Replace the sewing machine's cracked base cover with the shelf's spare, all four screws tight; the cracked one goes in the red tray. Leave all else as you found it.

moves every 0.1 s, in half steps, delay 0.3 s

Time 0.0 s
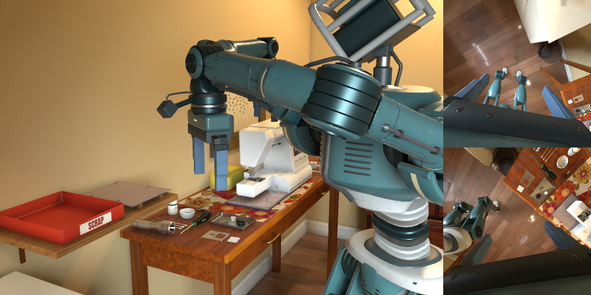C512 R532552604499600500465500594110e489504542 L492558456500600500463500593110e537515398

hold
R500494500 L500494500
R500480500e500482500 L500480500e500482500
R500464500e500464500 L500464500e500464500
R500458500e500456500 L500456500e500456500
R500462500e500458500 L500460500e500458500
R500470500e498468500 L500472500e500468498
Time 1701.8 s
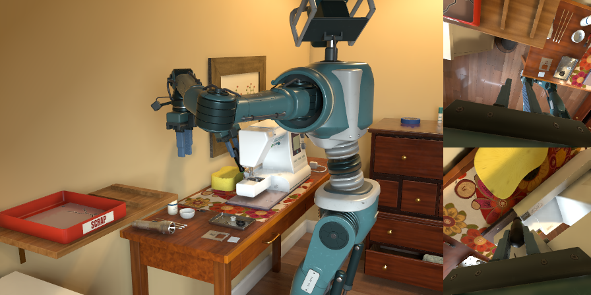C512 R511610731532595499585471543025e567543725 L470573573500600501547500588024e494531503

R502506500536606499500
R502504500538604499500
R504504500536604501500
R504504500536606501500
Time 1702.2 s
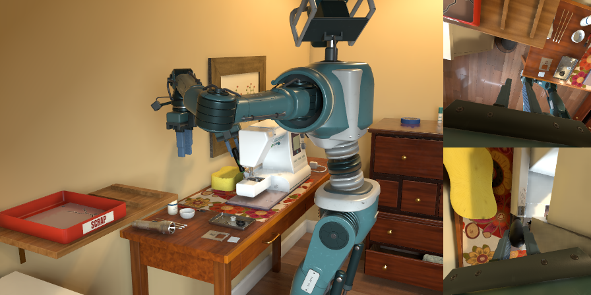C512 R511610731532595499588470463025e567543725 L470573573500600501547500588024e494531503

R502504500536606499500
R502506500536606499500
R502506498536606499500
R502506498538606499500
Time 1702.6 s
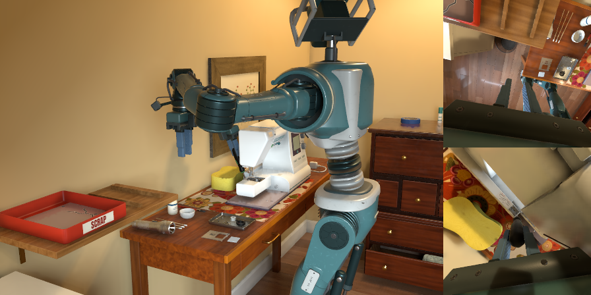C512 R512609731532595499533488406025e568544726 L470573573500600501547500588024e494531503

R502506498536604499500
R502506500536604499500
R502506500536606499500
R500506500536606499500e500498500
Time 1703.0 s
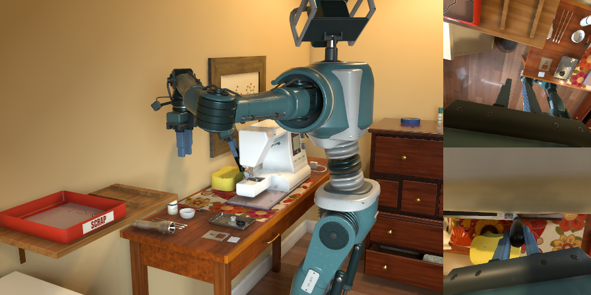C512 R512609730532595499457514411025e568544725 L470573573500600501547500588024e494531503

R500506500536606499500
R500506500536606499500
R500506500536604499500
R500506500536604499500
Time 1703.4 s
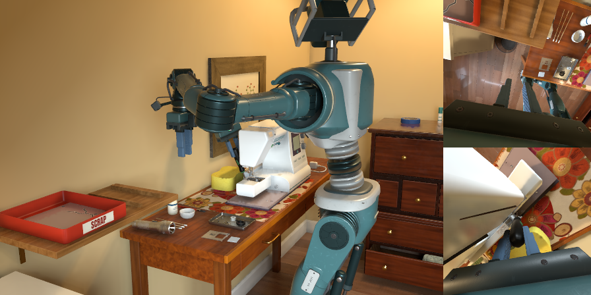C512 R512610730532595499409530473025e567544725 L470573573500600501547500588024e494531503

R502506500536606499500
R502506502536606501500
R502506502536604501500
R500506502534598499500
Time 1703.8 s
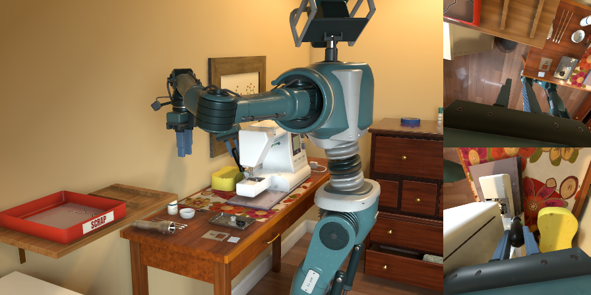C512 R511610730532595499420528553025e567545725 L470573573500600501547500588024e494531503

R500502502522562498500
R502498502506516499500
R502496500486460501500
R502496500472418501500
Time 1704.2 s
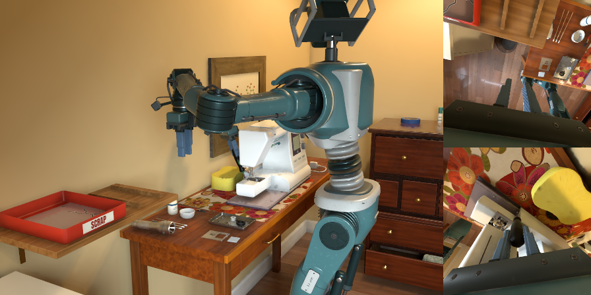C512 R511610730532595499477509597025e567545725 L470573573500600501547500588024e494531503

R500498500466400501500
R500500500466396501500
R500500498466396501500
R502498500464396499500
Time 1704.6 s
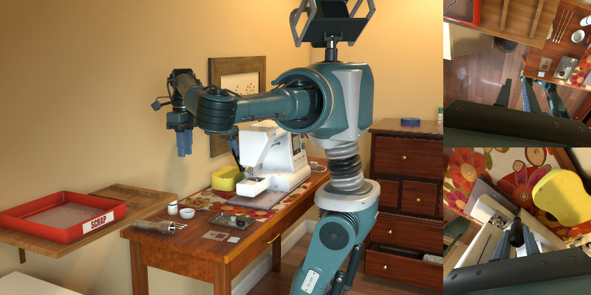C512 R512609730532595499443520580025e568545725 L470573573500600501547500588024e494531503

R502498500464396499500
R502500500464396501500
R500500500466396501500
R500498502466396501500
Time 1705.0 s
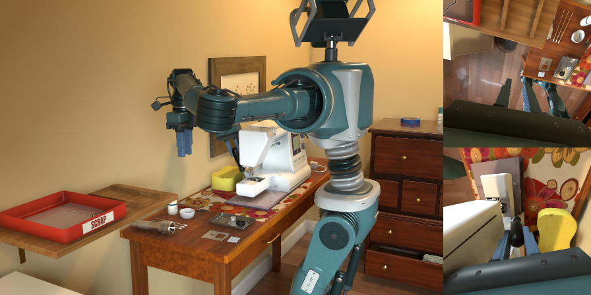C512 R512609730532595499406532510025e568545725 L470573573500600501547500588024e494531503

R500498502464396501500
R502500502464396501500
R500500502466396501500
R500500502466396501500
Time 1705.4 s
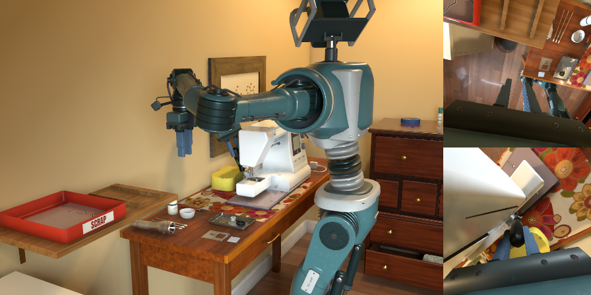C512 R512609730532595499429523433025e568544726 L470573573500600501547500588024e494531503

R500500502466396501500
R500500502464396499500
R498498502464396499500
R498498500466396501500
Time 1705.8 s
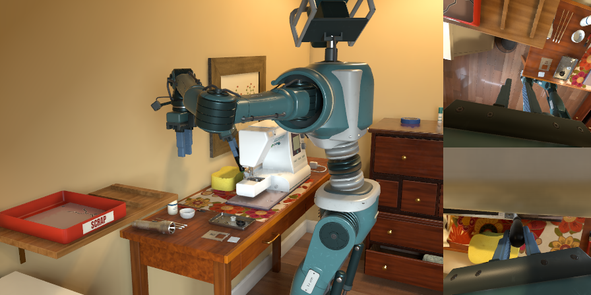C512 R512609730531595499498500400025e568544726 L470573573500600501547500588024e494531503

R498500500466394501500
R500500500464396501500
R498500500464396499500
R498500500464396499500
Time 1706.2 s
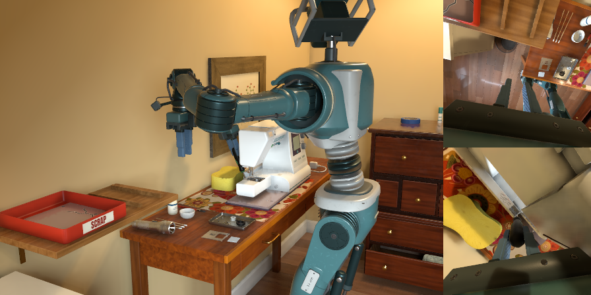C512 R512609731532595500569477431025e568544726 L470573573500600501547500588024e494531503

R498500500464396501500
R500500500464396501500
R500500498464396501500
R498500498464396499500e494492497
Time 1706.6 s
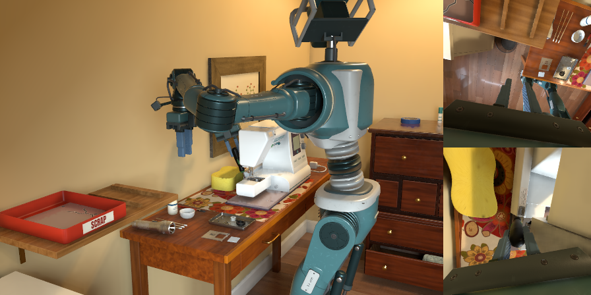C512 R511609731532595499595468507025e567544725 L470573573500600501547500588024e494531503

R498500498464396499500
R498500498466404501500
R502506500480440502500
R504506500492478501500
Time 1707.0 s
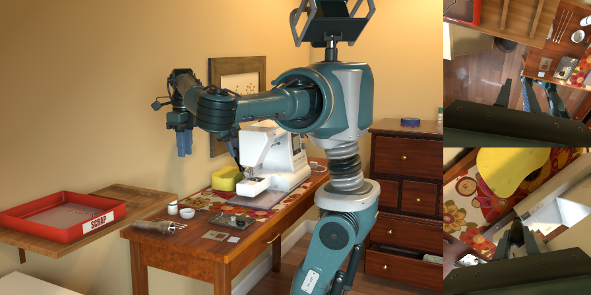C512 R511609731532595499559481579025e567543725 L470573573500600501547500588024e494531503

R502506500
hold
hold
hold
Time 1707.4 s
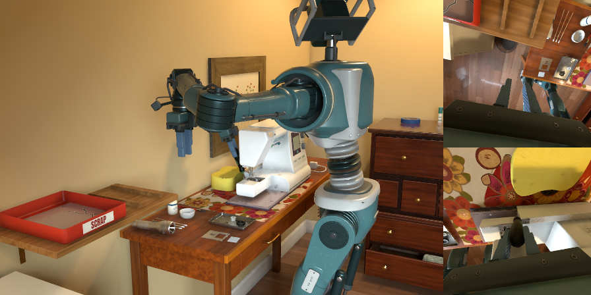C512 R511610730532595499526492596025e567543725 L470573573500600501547500588024e494531503

R502504502516544501500
R502504502530588499500
R502504502536604499500
R502504502536606499500
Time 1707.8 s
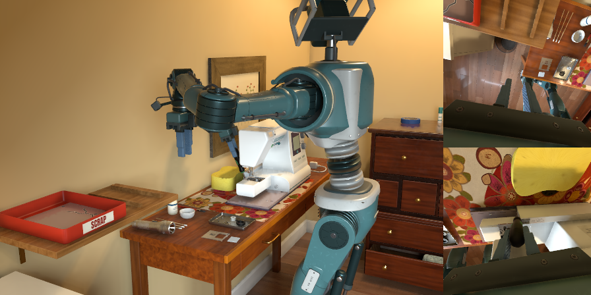C512 R511610730532595500529491595025e567543725 L470573573500600501547500588024e494531503

R502504502536606501500
R504504502536606501500
R502504502536606499500
R502504502536606499500
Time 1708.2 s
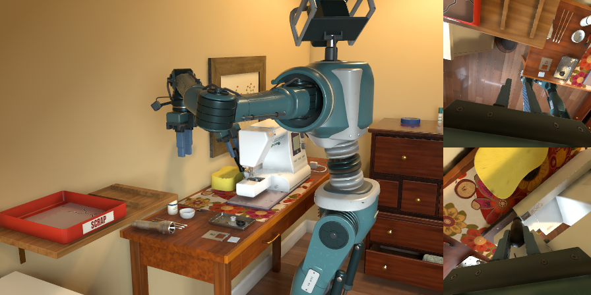C512 R511610731532595499585471543025e567543725 L470573573500600501547500588024e494531503

R502504500538606499500
R504504500538606501500
R504504500536606501500
R502504500536606499500
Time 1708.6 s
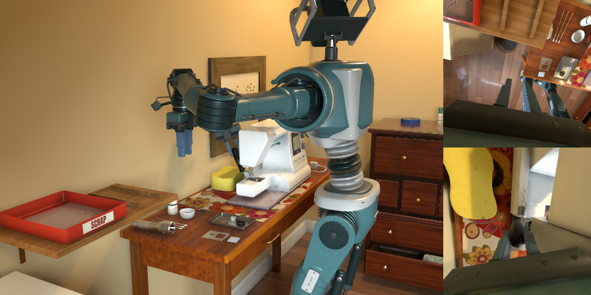C512 R511610731532595499588470463025e567544725 L470573573500600501547500588024e494531503

R502506500536604499500
R502506498538604499500e504496502
R502504498538606499500
R502504500536606499500
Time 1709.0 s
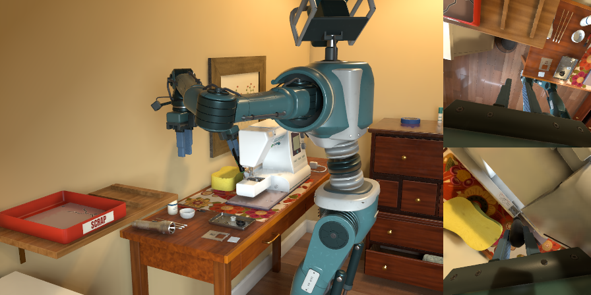C512 R512610731532595499542485410025e568544725 L470573573500600501547500588024e494531503

R502504500536606499500
R502506500536606499500
R502506500536606499500
R500506500536606499500
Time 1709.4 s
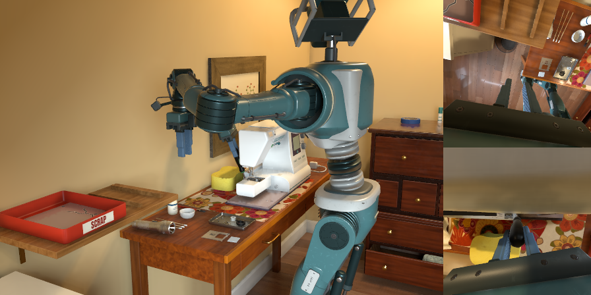C512 R512610730532595499457514411025e568544726 L470573573500600501547500588024e494531503

R500506500536604499500
R500506500536604499500
R500506500538606499500
R500506500538606499500
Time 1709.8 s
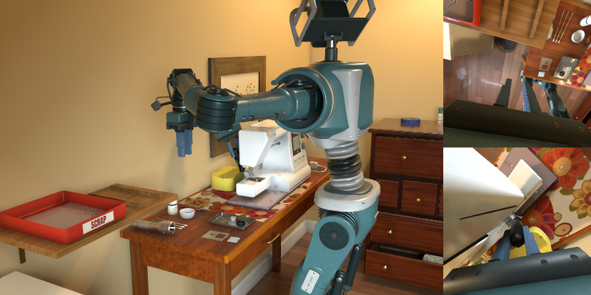C512 R512610730532595499409530473025e568544725 L470573573500600501547500588024e494531503

R500506500536604499500
R502506502536604499500
R502506502536606499500
R502504502534598499500
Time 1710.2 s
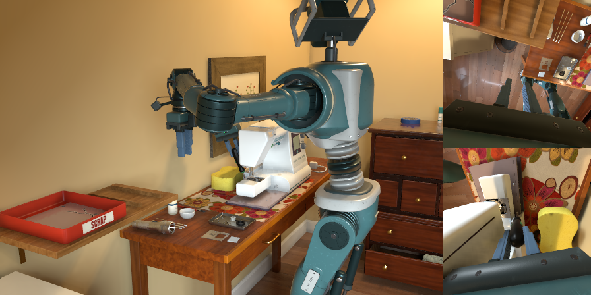C512 R511610730532595499420527553025e567545725 L470573573500600501547500588024e494531503

R502500502522562500500
R502498502506516499500
R500496500486462499500
R500496500472418501500
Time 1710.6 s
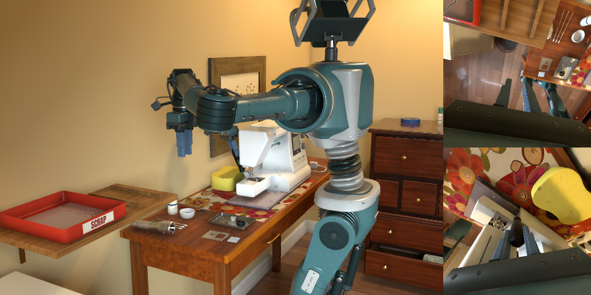C512 R511610730532595499476509597025e568546725 L470573573500600501547500588024e494531503

R500498498466398501500
R500498498466396501500
R500498498466396501500
R502500500464396501500e500490502
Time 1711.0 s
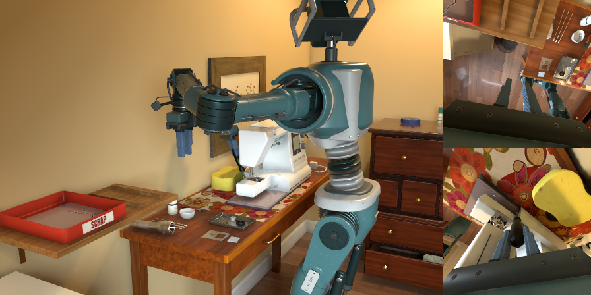C512 R511609730532595499443520580025e568545725 L470573573500600501547500588024e494531503

R502500500464396501500
R502498502464396501500
R502498500464396499500
R500500500466396499500
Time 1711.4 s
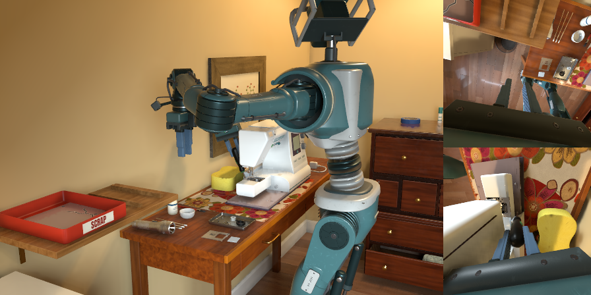C512 R512609730532595499406532510025e568544726 L470573573500600501547500588024e494531503

R500500500466396501500
R500498502464396501500
R500498502464396501500
R500500502464396501500
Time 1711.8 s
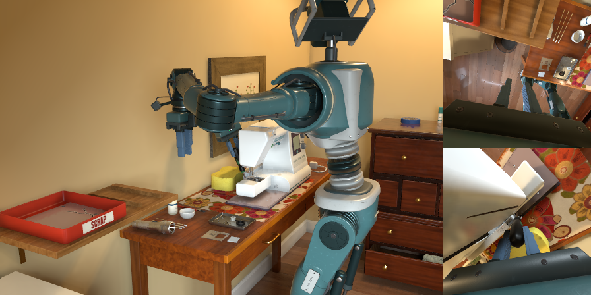C512 R512609730532595499423526441025e568544726 L470573573500600501547500588024e494531503

R500500502464396501500
R500500502464396501500
R500500502464396501500
R498500500466396501500
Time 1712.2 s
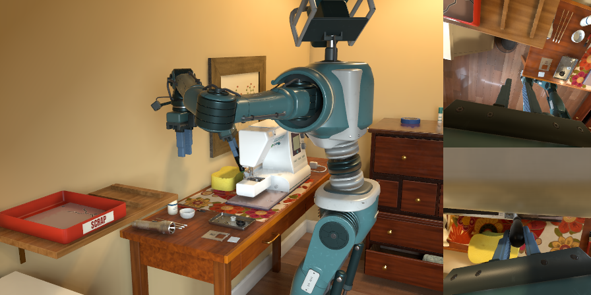C512 R512609730532595499489503401025e568544726 L470573573500600501547500588024e494531503

R498500500466396499500
R498500500464396499500
R498500500464396501500
R498500500464396501500
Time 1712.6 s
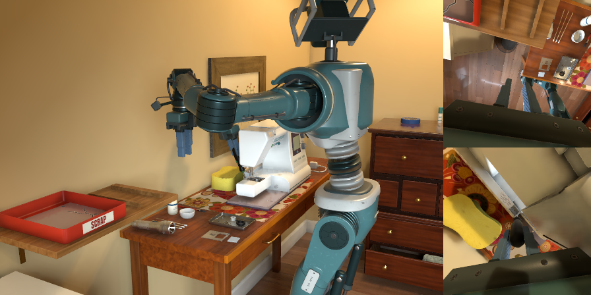C512 R512609731531595500569477432025e568543726 L470573573500600501547500588024e494531503

R500500500464396501500
R498500498464396501500
R498500498464396501500
R498500498464396499500
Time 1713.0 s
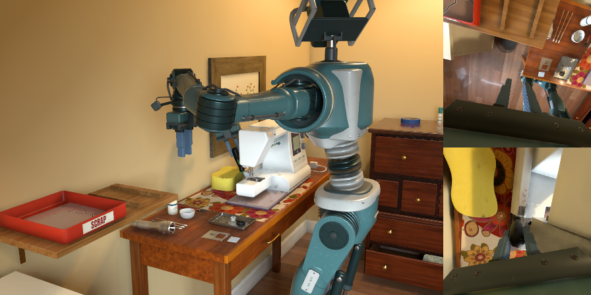C512 R511609731532595499595468497025e567543725 L470573573500600501547500588024e494531503

R498500498464396501500
R500500500468404501500
R502502500480440502500
R502506500492478501500
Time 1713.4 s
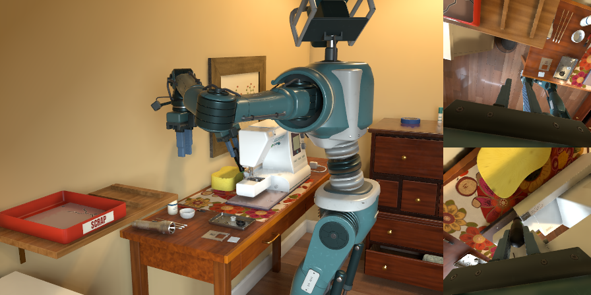C512 R511609731532595499566478572025e567543725 L470573573500600501547500588024e494531503

R502506500
hold
hold
R502506500514546501500
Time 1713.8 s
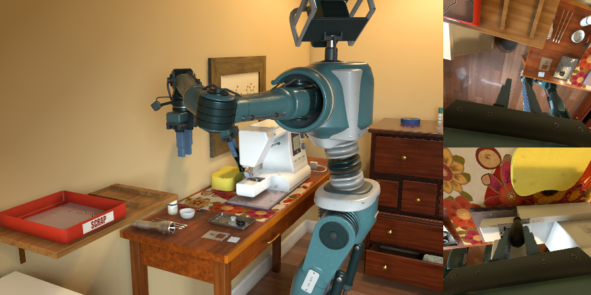C512 R511610730532595499526492596025e567544725 L470573573500600501547500588024e494531503

R500506502530588499500
R500506502536604499500
R502506502536606499500
R504504502536606501500
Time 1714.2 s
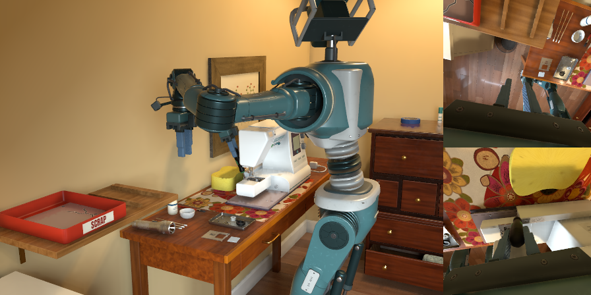C512 R511610731532595499546485587025e567544725 L470573573500600501547500588024e494531503

R504504502536606501500
R504504502536606501500e502498504
R502506500536606499500
R502506500536606499500
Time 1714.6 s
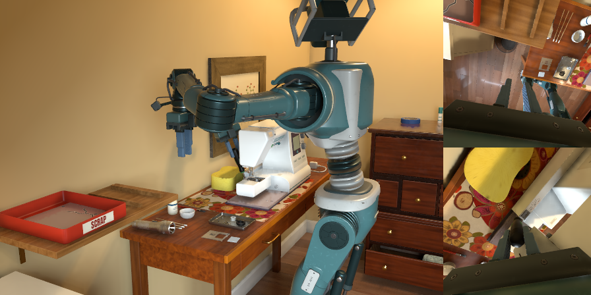C512 R511610731532595499592469524025e567544725 L470573573500600501547500588024e494531503

R504506500536606499500
R504504500536606501500
R504504500536606501500
R502506498536606499500
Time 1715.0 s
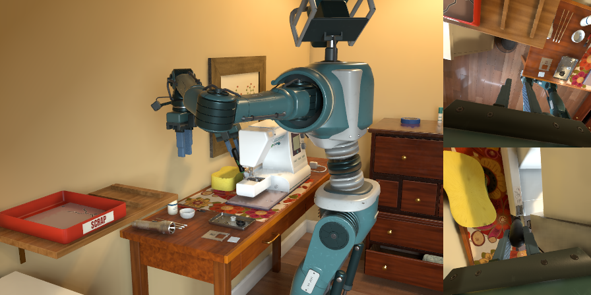C512 R512610731532595499579473445025e567544725 L470573573500600501547500588024e494531503

R502506498536606499500
R502506498536606499500
R502506500536606499500
R502506500536606499500
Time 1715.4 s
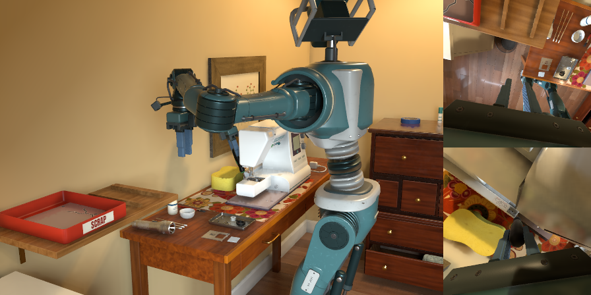C512 R512610731532595499524491403025e568544726 L470573573500600501547500588024e494531503

R500506498536604499500e500498500
R500506498536604499500
R500506500536606499500
R502506500536606499500
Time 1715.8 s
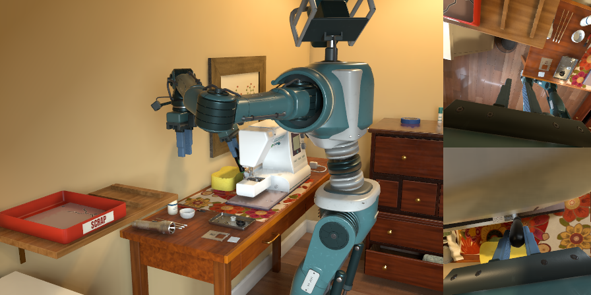C512 R512610730532595499440519422025e568544726 L470573573500600501547500588024e494531503

R500506500536604499500
R500506500536604499500
R500506500536606499500
R502506502536606499500
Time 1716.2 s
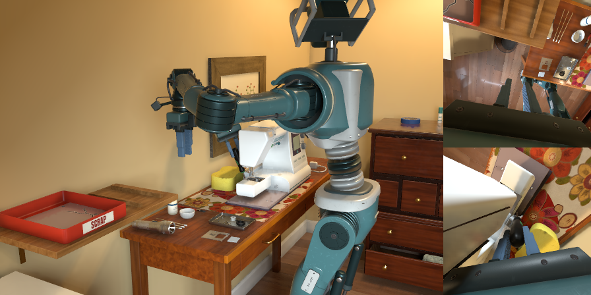C512 R512610730532595499405532493025e567545725 L470573573500600501547500588024e494531503

R502506502536606499500
R502506502536606499500
R500506502534598499500
R500502500522562500500
